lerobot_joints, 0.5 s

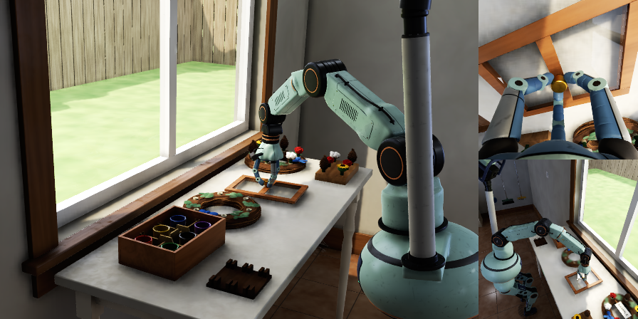R joints 39 55 63 7 54 5, 479 -411 41, 1 -1 -100, 68 -73 1, 19, tips 0 -16 146, 16 9 146, -15 9 146. Torso joints 241. Base. Camera -176 1378 716, 38 -88 -30, -91 -41 4
{"j1.pos": 38.7, "j2.pos": 55.3, "j3.pos": 62.9, "j4.pos": 7.1, "j5.pos": 53.9, "j6.pos": 4.5, "grip.pos": 13, "thumb_x.pos": 0.0, "thumb_y.pos": -16.5, "thumb_z.pos": 146.1, "index_x.pos": 15.5, "index_y.pos": 9.5, "index_z.pos": 146.4, "middle_x.pos": -15.1, "middle_y.pos": 9.0, "middle_z.pos": 146.4, "t1.pos": 241.3, "forward.pos": 0.0, "left.pos": 0.0, "turn_left.pos": 0.0}

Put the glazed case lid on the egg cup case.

{"j1.pos": 39.3, "j2.pos": 47.2, "j3.pos": 62.5, "j4.pos": 6.5, "j5.pos": 62.9, "j6.pos": 1.0, "grip.pos": 18, "thumb_x.pos": 0.0, "thumb_y.pos": 14.1, "thumb_z.pos": 125.0, "index_x.pos": -22.0, "index_y.pos": -13.0, "index_z.pos": 112.9, "middle_x.pos": 22.4, "middle_y.pos": -12.5, "middle_z.pos": 112.8, "t1.pos": 241.4, "forward.pos": 0.0, "left.pos": -0.2, "turn_left.pos": 0.0}
